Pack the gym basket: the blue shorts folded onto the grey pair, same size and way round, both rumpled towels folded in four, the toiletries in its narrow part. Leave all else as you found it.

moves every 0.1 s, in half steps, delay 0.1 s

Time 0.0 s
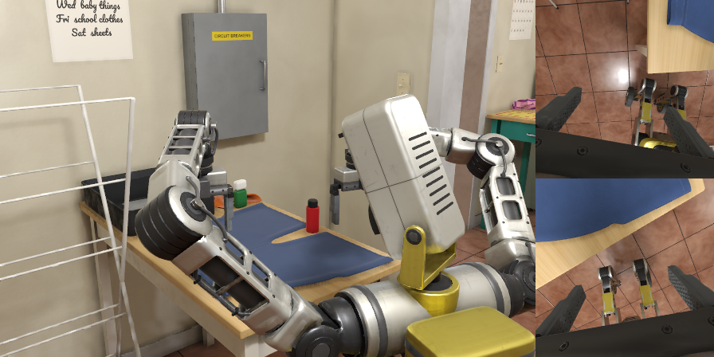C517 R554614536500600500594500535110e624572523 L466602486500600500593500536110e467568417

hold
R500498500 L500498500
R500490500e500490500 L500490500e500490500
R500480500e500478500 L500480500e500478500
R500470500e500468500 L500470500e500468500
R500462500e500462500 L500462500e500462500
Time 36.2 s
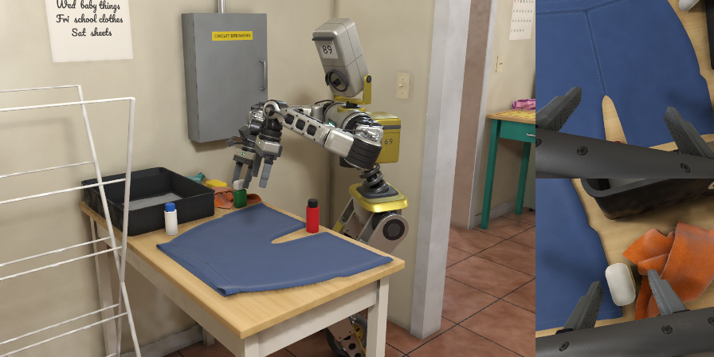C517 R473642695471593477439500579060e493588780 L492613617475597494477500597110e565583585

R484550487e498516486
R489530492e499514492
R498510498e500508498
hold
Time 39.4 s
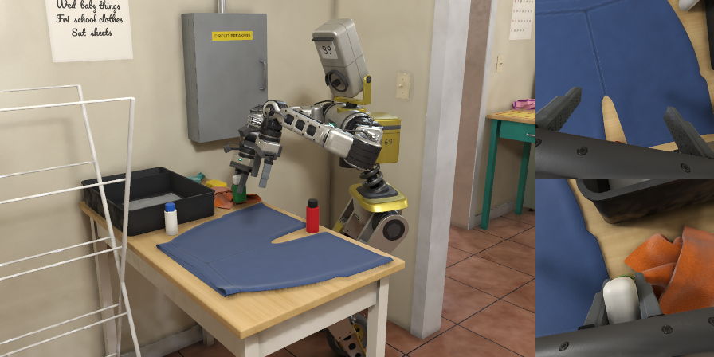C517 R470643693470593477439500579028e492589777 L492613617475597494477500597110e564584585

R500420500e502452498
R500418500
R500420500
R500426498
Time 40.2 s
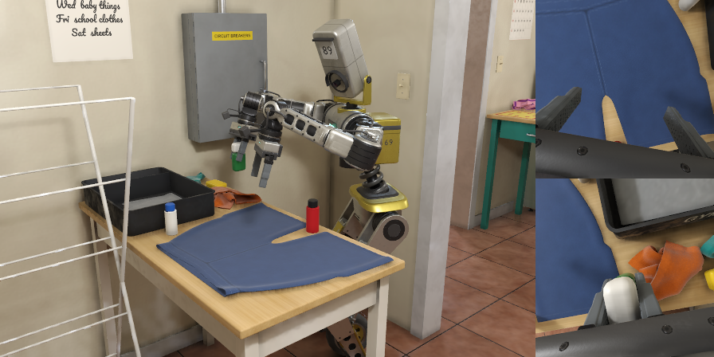C517 R470615693471593477439500579028e493575776 L492613617475597494477500597110e564584585

hold
B502500507
B505500519
L500502498 B509500532
B513501544
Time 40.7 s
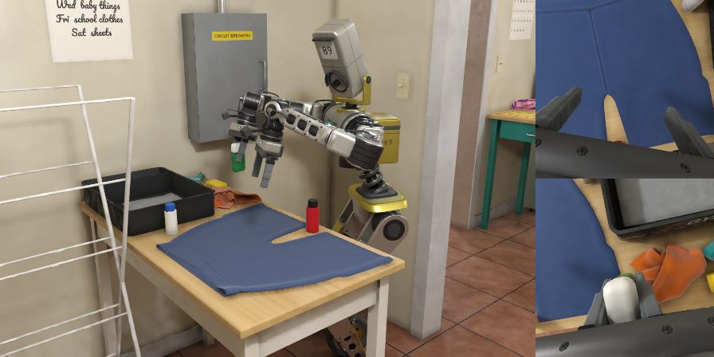C517 R470615690471593476437500578028e491575774 L494613615475597493475500597110e567584584

R500500498 L500500498 B516501555
L500500498 B518501564
L502500498 B519501570
B520501573
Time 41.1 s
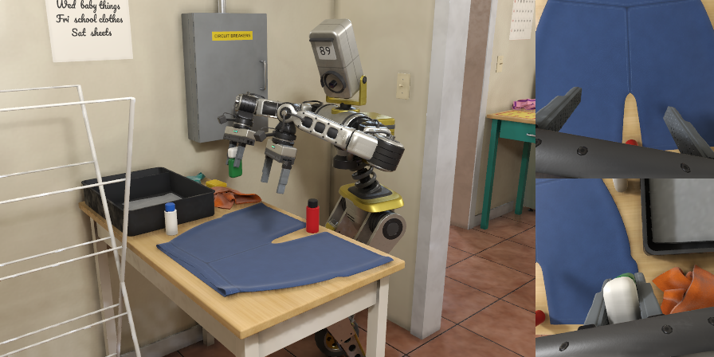C517 R469616673475593473427500568028e476575756 L503613602476597490462500593110e582584581

R500498498 B521501574
R500498498500498500500 B521502573
B519502569
B517501563
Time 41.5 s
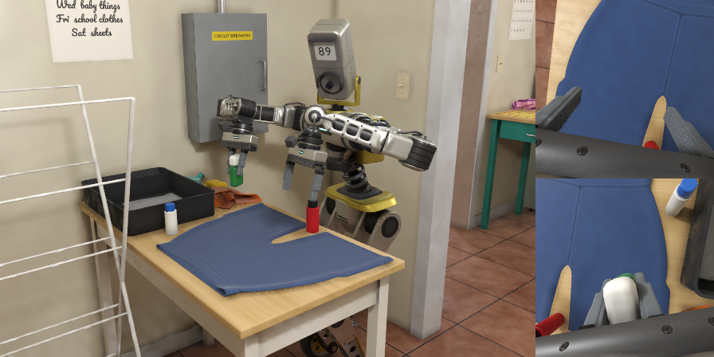C517 R473615642482593467412500548028e461575728 L524613582479597484440500580110e603584581

R500500502 B515500555
B512500544
R500500502 L498500502 B509501532
R500498502 B506501519
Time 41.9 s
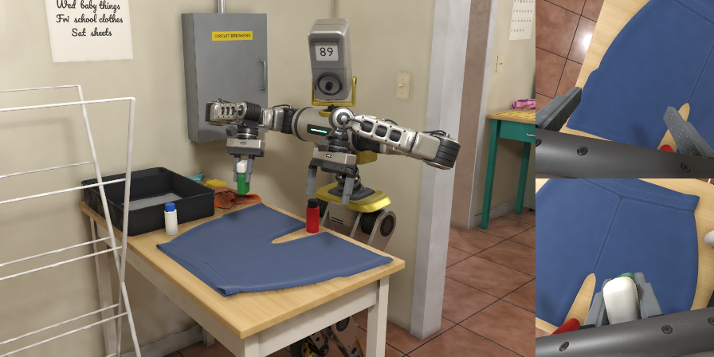C517 R480616622488593465405500532028e454575705 L541613571482597481428500569110e619584585

hold
R497498504500502500500 L498500502 B500500501
B500499501
B501499504
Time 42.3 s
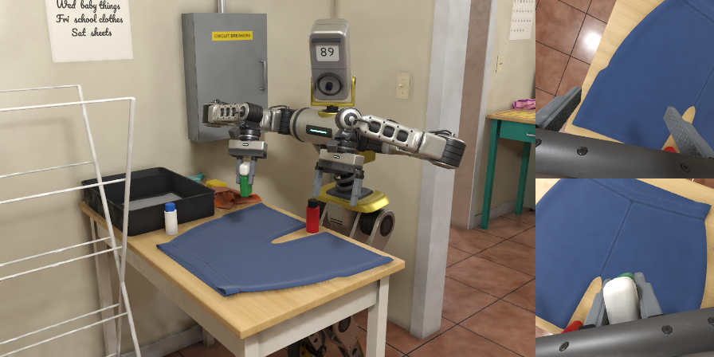C517 R482616618489593464404500529028e453575700 L544613570483597481425500566110e621584585

B502500506
B502501507
B502500508
B503500510
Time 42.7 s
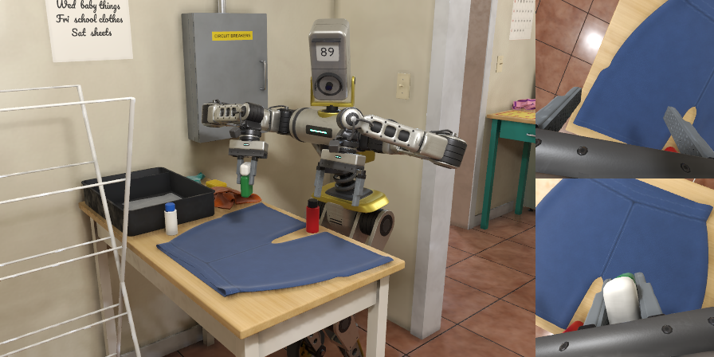C517 R483615617490593464404500528028e452575698 L545613569483597480424500565110e623584586

R500500500 B503500511
L500500498 B503500512
B504500513
B504500514
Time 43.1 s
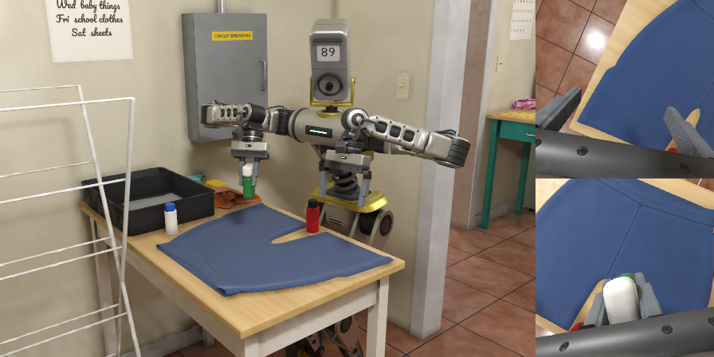C517 R485616613491593464403500525028e452575694 L549613568484597480422500563110e626584587

B504500515
B504500516
B505500517
B505500517
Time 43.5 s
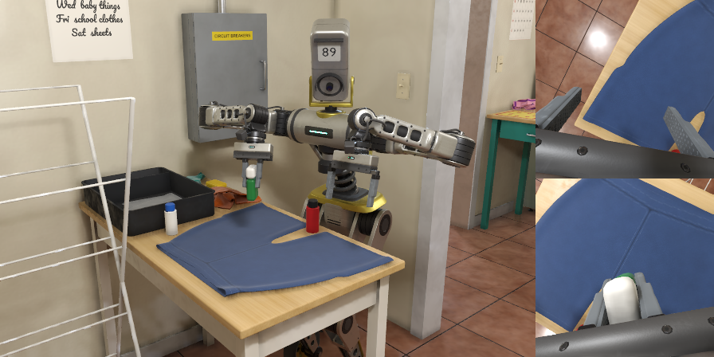C517 R487615609492593464402500521028e451575687 L553613566484597479420500560110e630584589

B505500517
B505500517
B505500517
B505500517
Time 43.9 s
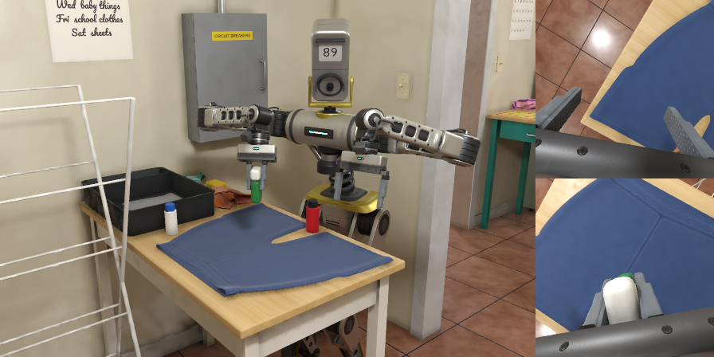C517 R491615603495593463401500515028e450575680 L560613564486597478416500555110e634584591

B505500518
B505500517
B504500516
B504500516
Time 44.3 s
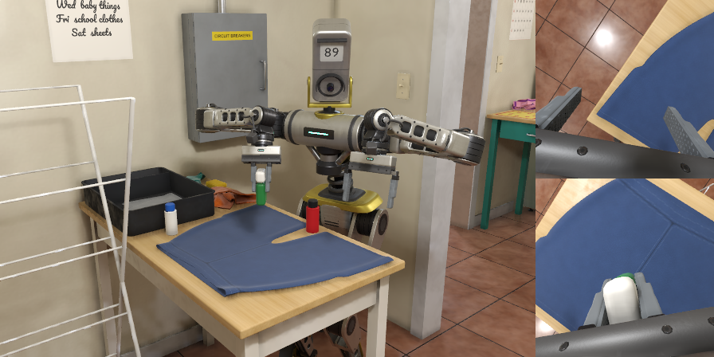C517 R495615598496593463400500510028e450575672 L565613562487597478414500550110e638584593

B504500516
B504500515
B504500513
B504500512
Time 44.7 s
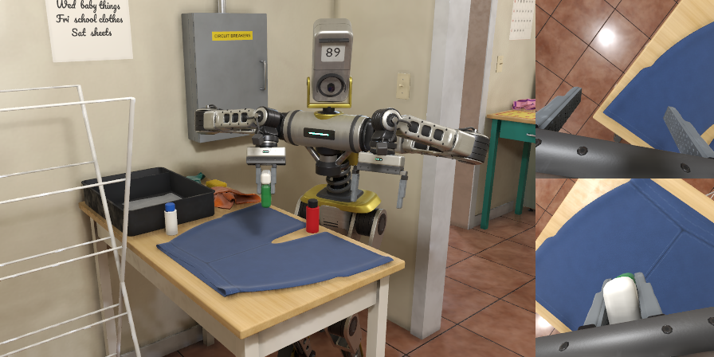C517 R499616593498593463400500505028e450575665 L571613561488597477411500546110e642584595

B503500511
B503501510
B502501509
B502500508
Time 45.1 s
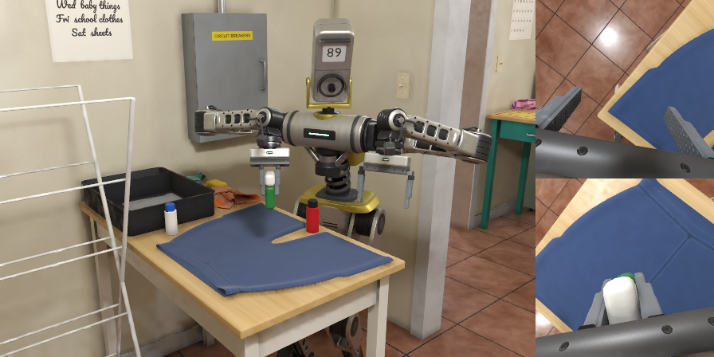C517 R502615590500593463400500501028e451575660 L575613561489597477410500543110e645584597

B502499506
B502500504
B501500503
L500500500
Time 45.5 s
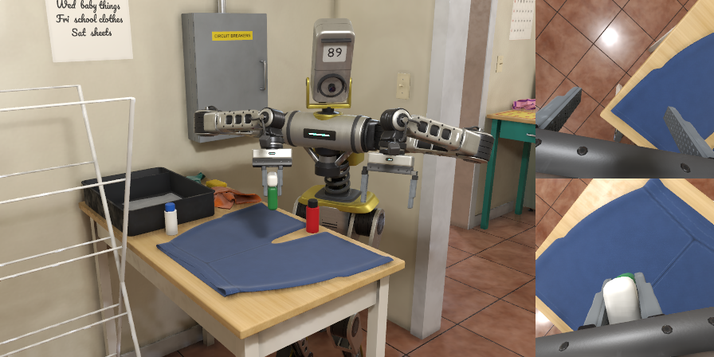C517 R503616588500593463400500500028e451575658 L577613560489597476409500541110e646584598

hold
hold
hold
hold
hold
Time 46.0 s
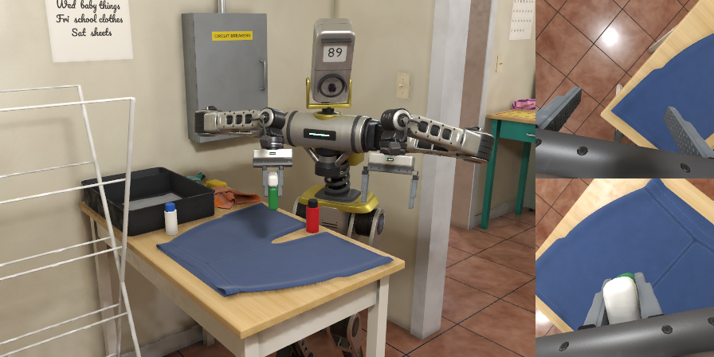C517 R504615588500593463400500499028e451575657 L577613560489597476409500541110e646584598

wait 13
R462498520500512500500
R425498541500524500500
R409496549500530500500
R411498549500530500500
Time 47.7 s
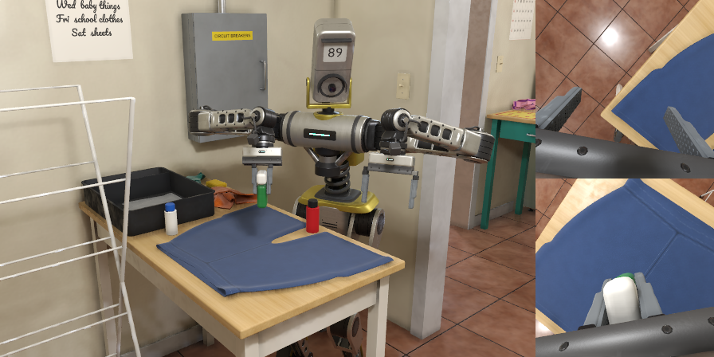C517 R493615594496593463401500511028e446576663 L577613560489597476409500541110e646584598

R414498547500528500500e457498568
R411498549502528500500
R411496549502530500500
R412496547500530500500
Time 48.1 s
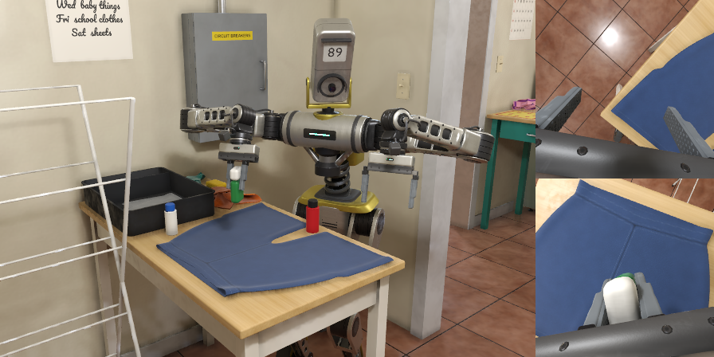C517 R474615604488593465405500532028e436576677 L577613560489597476409500541110e646584598

R414498547500528500500
R413498549502528500500
R413498549502530500500e484502566
R411496549500530502500
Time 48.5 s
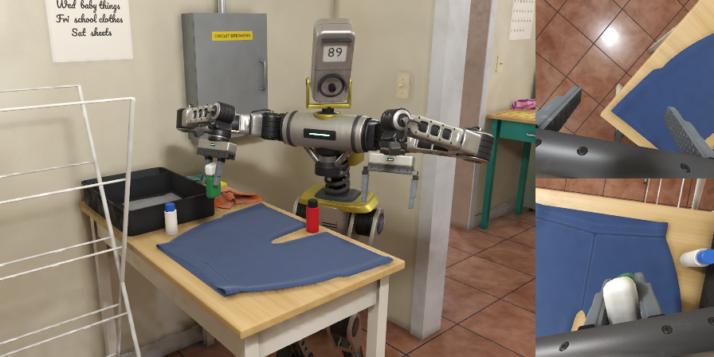C517 R454614615481593468415500552028e431578692 L577613560489597476409500541110e646584598

R411496549500528502500
R413496549500528500500
R414498547500528500500
R413498549500530500500
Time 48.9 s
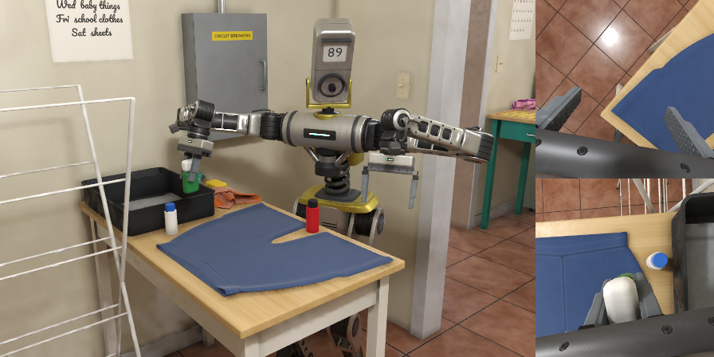C517 R435614625474593473428500570028e428580706 L577613560489597476409500541110e646584598

R413498549500530500500
R413496549500528502500
R413496549502528502500e503502533
R415496550502530500500e504498529
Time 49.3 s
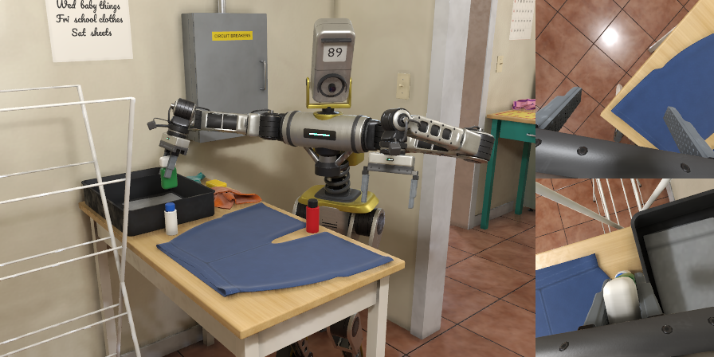C517 R418613635469593478443501582028e428582716 L577613560489597476409500541110e646584598

R428498560500532500500e505502535
R441500570500534500500
R446500573500536500500
R446498573500536500500
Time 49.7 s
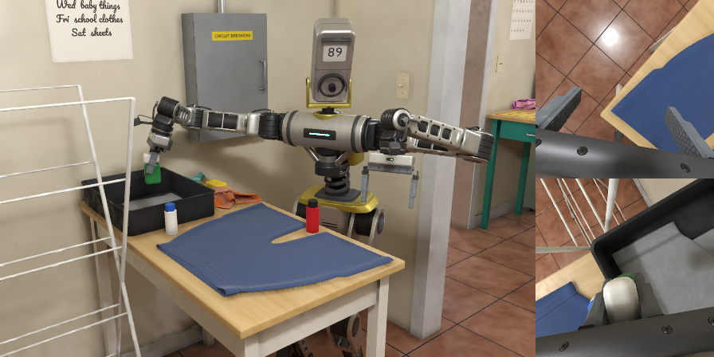C517 R400613650465593488468500595028e429582724 L577613560489597476409500541110e646584598

R448498573500536502500
R448500573500536502500
R448500573500536500500
R448500573500536500500
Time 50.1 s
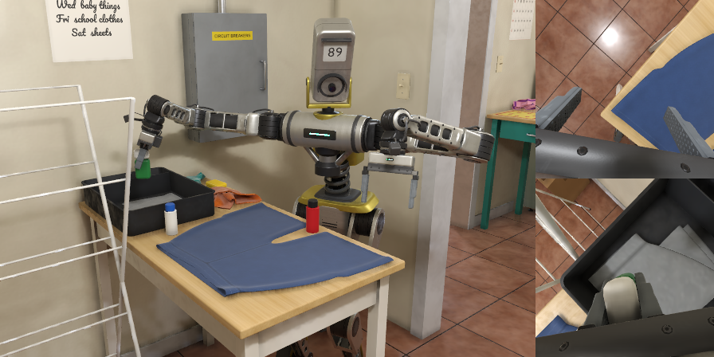C517 R388613666462593498495501600028e431584731 L577613560489597476409500541110e647584598

R448500575502536500500
R448498573502536500500
R450498573500536500500
R450500573500536500500
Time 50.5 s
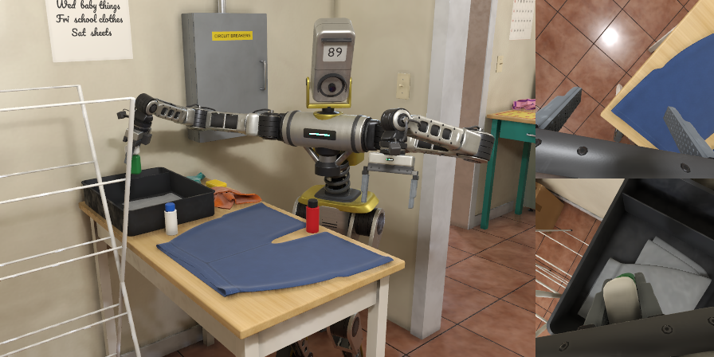C517 R377613682464593508522500597028e432585735 L577613560489597476409500541110e647584598

R448500573500536500500
R452500572500534502500
R469508572500532502500
R485516573500530500500
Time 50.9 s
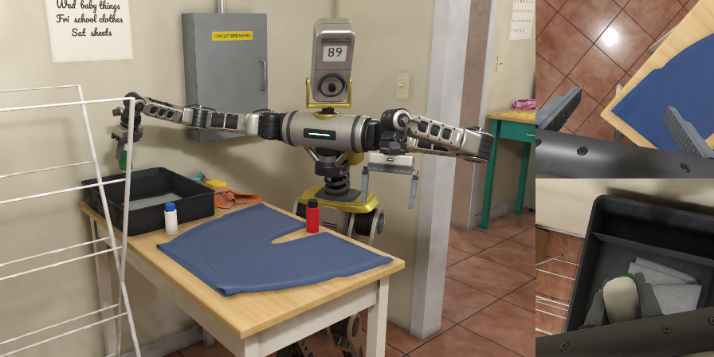C517 R366613698467593517547500588028e433585736 L577613560489597476409500541110e646584598

R491522573502528500500
R491522571502528500500
R493522572500528500500
R493522572500528500500
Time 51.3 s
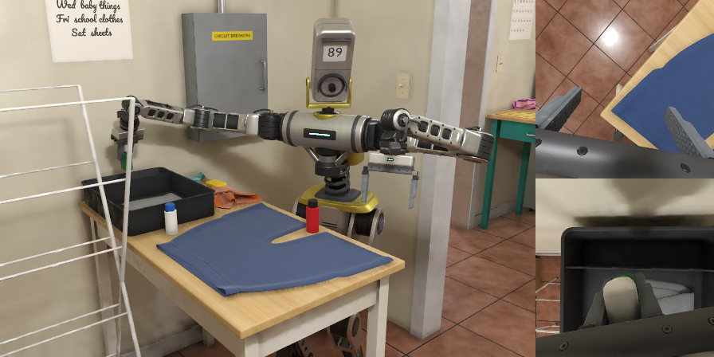C517 R364618714472593525565500576028e435586741 L577613560489597476409500541110e647584598

R493522572500528500500
R492520566500526500500
R496512542500516500500
hold
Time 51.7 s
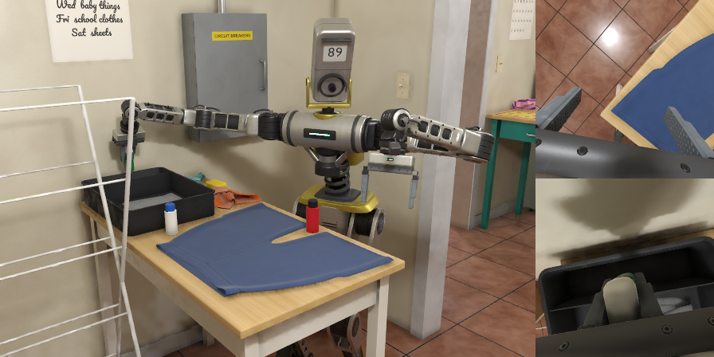C517 R362623729477593529579500561028e437587745 L577613560489597476409500541110e647584598

hold
hold
hold
hold
R495524503
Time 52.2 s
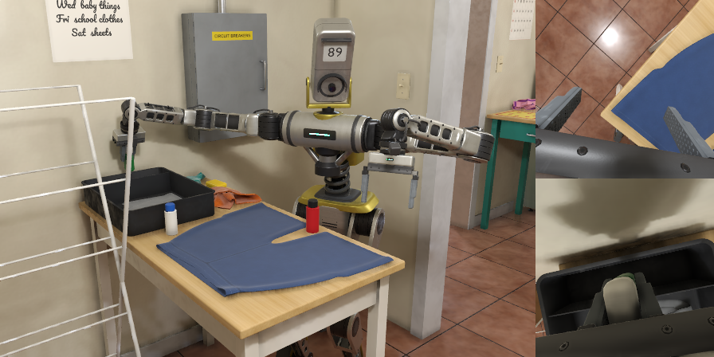C517 R362623729477593530579500561028e437587746 L577613560489597476409500541110e646584598

R493550507
R495564507
R498568502
R500572500
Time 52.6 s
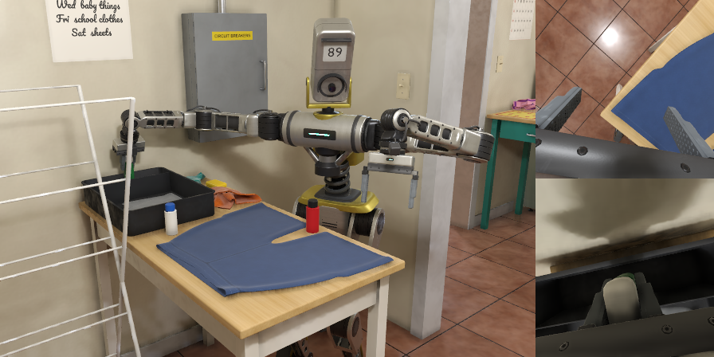C517 R361634730477593530579500561028e437587747 L577613560489597476409500541110e646584598

R500570500
R500548500
R500526498
R502516500
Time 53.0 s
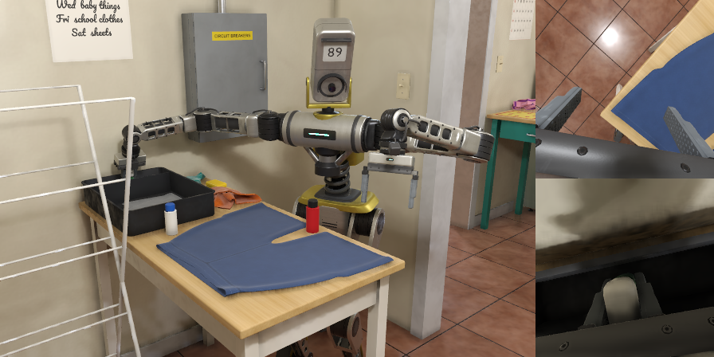C517 R361647730477593530579500561028e437588746 L577613560489597476409500541110e646584598

R500514500500500502500
R500510500
hold
hold
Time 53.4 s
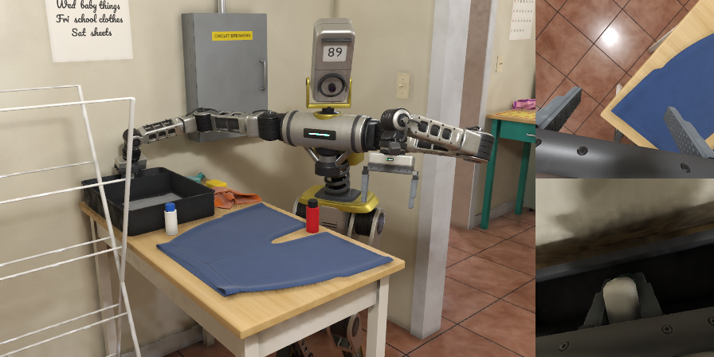C517 R361649730477593530579501561028e437588746 L577613560489597476409500541110e646584598

hold
R500498500500500498518
hold
hold
R500494500
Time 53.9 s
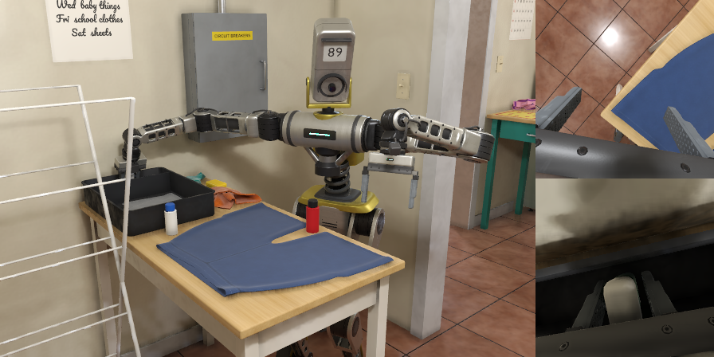C517 R361649730477593530580500561046e437588746 L577613560489597476409500541110e646584598

R503462496
R507426491
R510408489
R507414493
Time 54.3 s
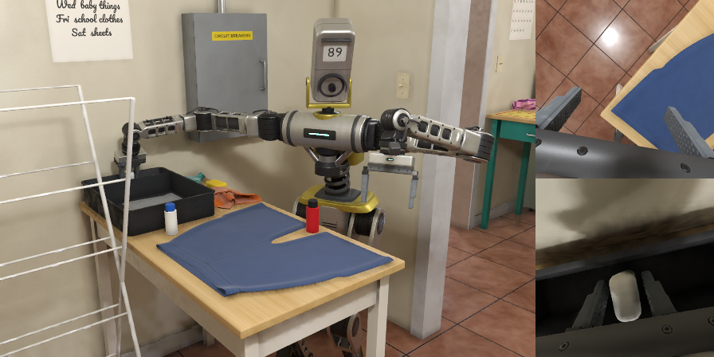C517 R362641729477593529579500561046e438588747 L577613560489597476409500541110e646584598

R503448496
R500482498
hold
hold
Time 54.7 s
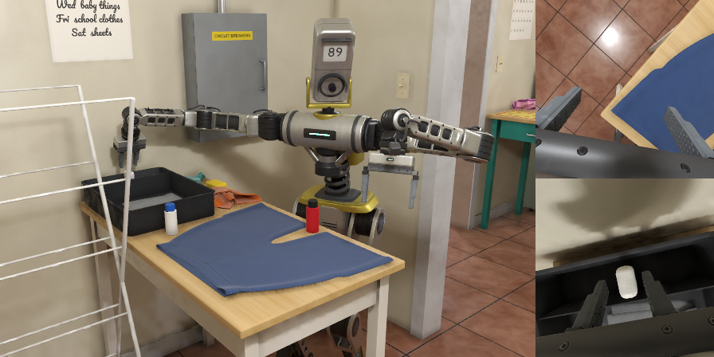C517 R363629728477593530579500561046e438587747 L577613560489597476409500541110e646584598

R507496465502494500509
R515490429502486502500
R517486414504484503500
R517486418504484503500
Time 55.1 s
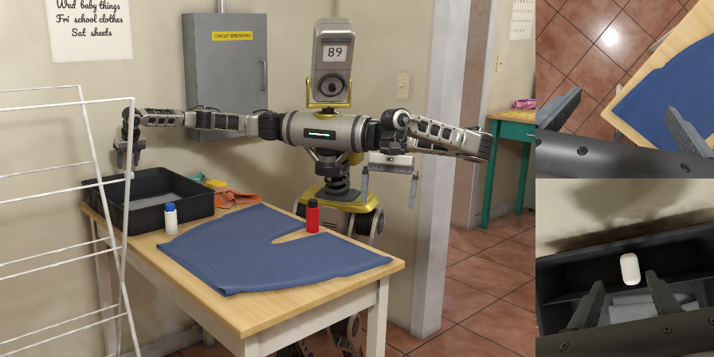C517 R364628721475592529576500565055e437587745 L577613560489597476409500541110e646584598

R515488417502482502500
R517486418502482502500
R517486416502484502500
R519488418502484502500
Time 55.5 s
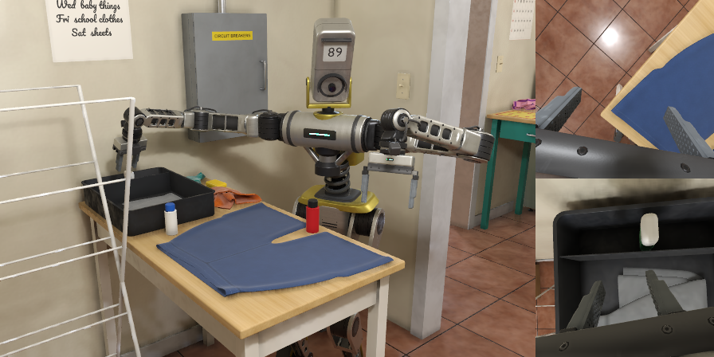C517 R367625705470591528568500573055e434587739 L577613560489597476409500541110e646584598

R532492422504484503500
R548494426503486505500e493494479 Le500500502
R553494429501488504500e495492479
R555494430501488504500
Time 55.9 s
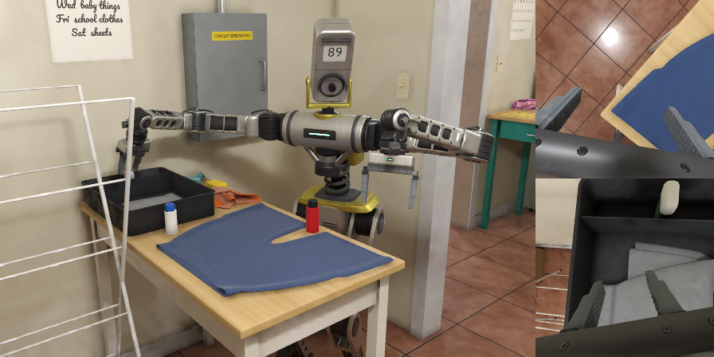C517 R375623685464590526558500581055e431587732 L577613560489597476409500541110e646584598

R556498428504486503500
R555498430504486503500
R555496430501488504500
R555496430501488504500
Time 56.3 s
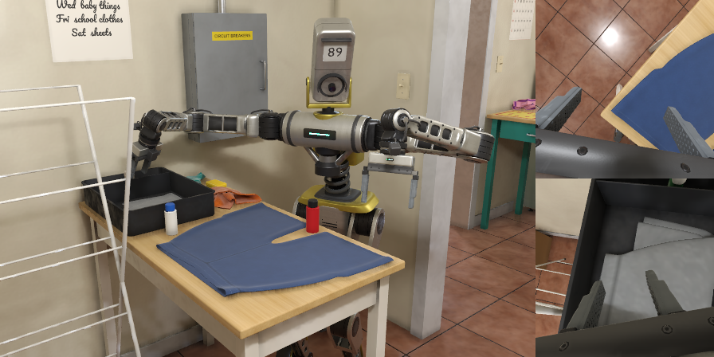C517 R388622670459588524550500587055e429586725 L577613560489597476409500541110e646584598

R554496427503488505500
R554496427503486505500e495494441
R556496428501486504500e497492439
R555498430502488502500e501484441
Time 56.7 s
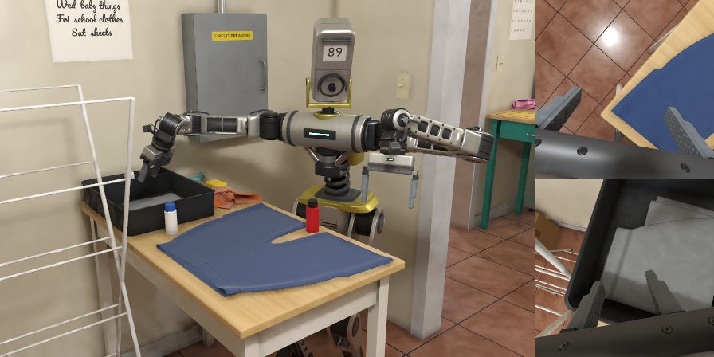C517 R400621654453586521541500591055e428586713 L577613560489597476409500541110e646584598

R560512438e503480440
R565522445500498502500e506474446
R566530450e510466447
R566530452e515462440
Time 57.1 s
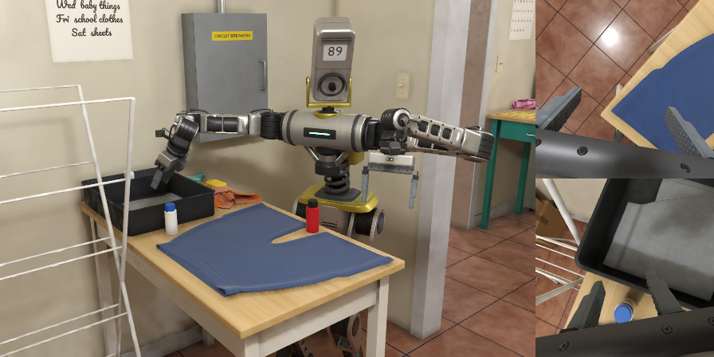C517 R413623640450585519536500593055e429582700 L577613560489597476409500541110e647584598

R566528450500500498500e518470438
R564526455e522472439
R539518472
hold
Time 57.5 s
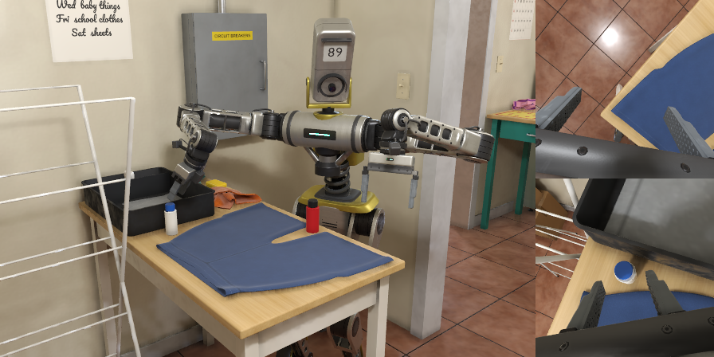C517 R428629630451585520536499593055e433574687 L577613560489597476409500541110e646584598

hold
hold
R485526506
R470554514
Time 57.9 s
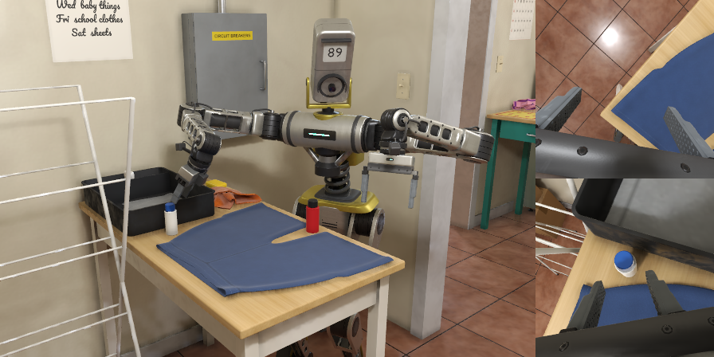C517 R429630628451585519536500593055e433574686 L577613560489597476409500541110e646584598

R463566519
R465564517
R465562515498498502500e494518515
R467558515e493520517
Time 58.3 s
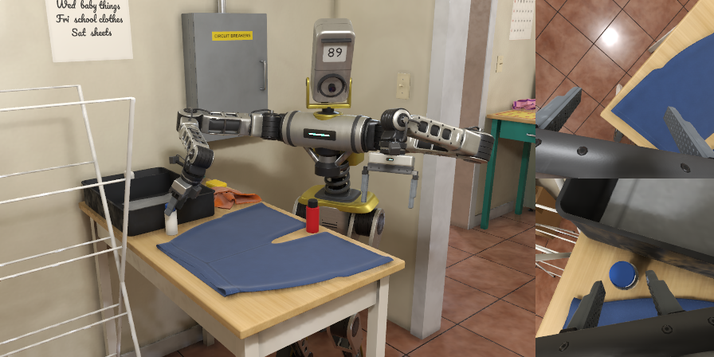C517 R423641631451585520536499593055e431580689 L577613560489597476409500541110e646584598

R480534511e497512508
R493512503e500502500
hold
hold
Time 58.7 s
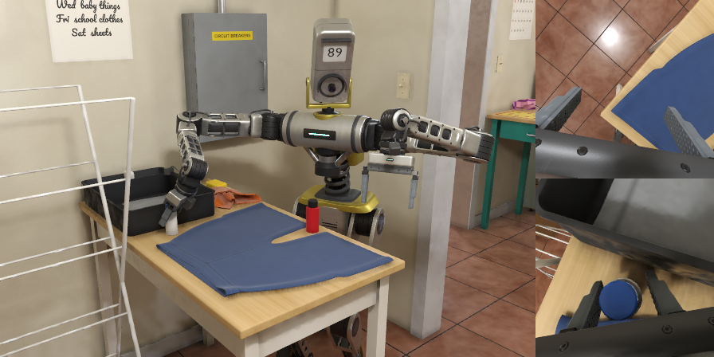C517 R418651634450585518535500594055e430582691 L577613560489597476409500541110e646584598

R500500502500500500496
hold
R500500500500500500496
hold
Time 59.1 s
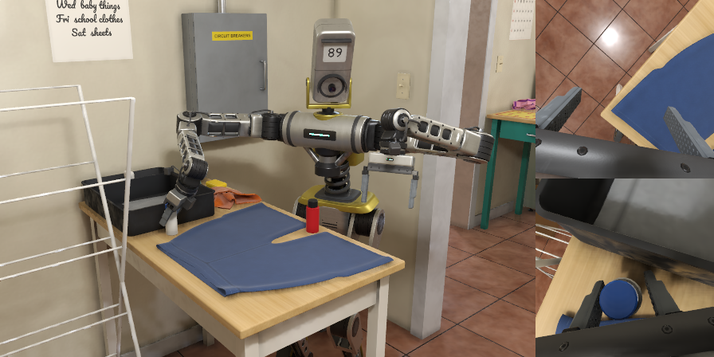C517 R418651634450585518535501594051e430582691 L577613560489597476409500541110e646584598

R500500500500500500496
hold
R500500500500500500496
hold
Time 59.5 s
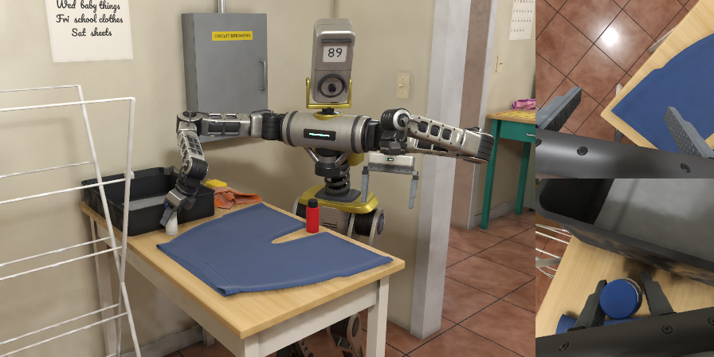C517 R418651634450585518535501594043e430582691 L577613560489597476409500541110e646584598

R500500500500500500496
hold
hold
hold
R502470498500500498496
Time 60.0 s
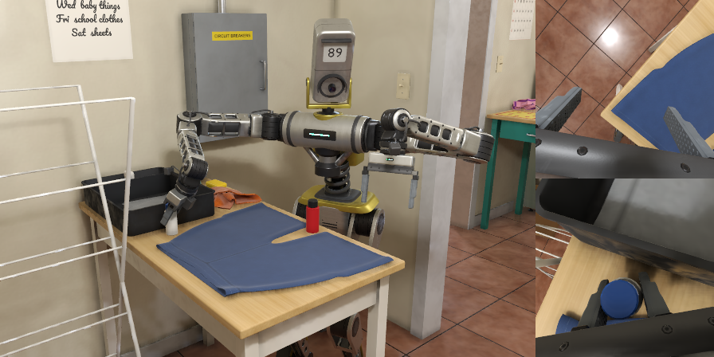C517 R418651634450585518535501594038e430582691 L577613560489597476409500541110e646584598

R503442494
R505430495
R503430496502502500500
R495430507
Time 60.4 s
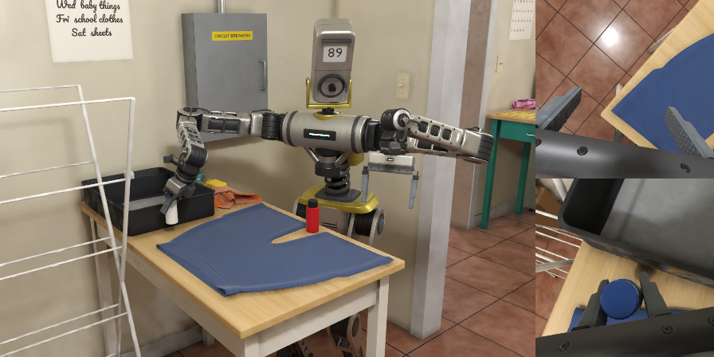C517 R418639633451585518535500594038e431579692 L577613560489597476409500541110e646584598

R487434518
R482434524
R480438525e499474532
R465462541500504500500
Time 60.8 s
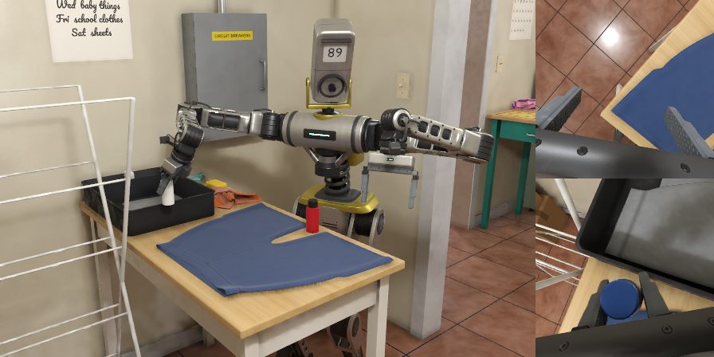C517 R416626636451585519536500593038e430574696 L577613560489597476409500541110e646584598

R446488560500508500500
R438500571500510500500
R439500569500510500500
R441498568500508502500
